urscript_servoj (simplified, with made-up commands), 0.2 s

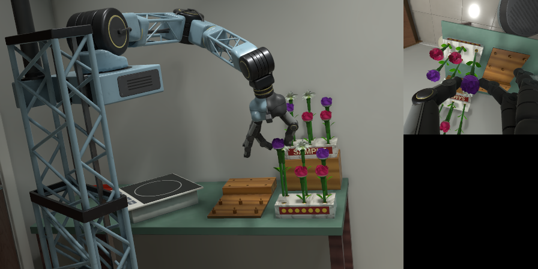R joints -25 90 -69 132 -61 -86 -60, 505 -234 257, 30 9 -95, -60 79 -12, 35, tips 0 -31 176, 30 100 174, 0 27 178, -30 106 172. Torso joints 847. Camera -715 -1320 666, 63 75 -21, 74 -66 -13
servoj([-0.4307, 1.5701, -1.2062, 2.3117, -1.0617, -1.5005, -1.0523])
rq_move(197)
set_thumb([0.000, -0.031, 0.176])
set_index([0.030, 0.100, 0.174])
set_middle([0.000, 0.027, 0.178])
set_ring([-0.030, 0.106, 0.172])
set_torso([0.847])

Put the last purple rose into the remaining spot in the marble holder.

servoj([-0.4316, 1.5847, -1.1939, 2.3061, -1.0406, -1.4967, -1.0508])
rq_move(222)
set_thumb([0.000, -0.027, 0.175])
set_middle([0.000, 0.019, 0.176])
set_ring([-0.030, 0.112, 0.167])
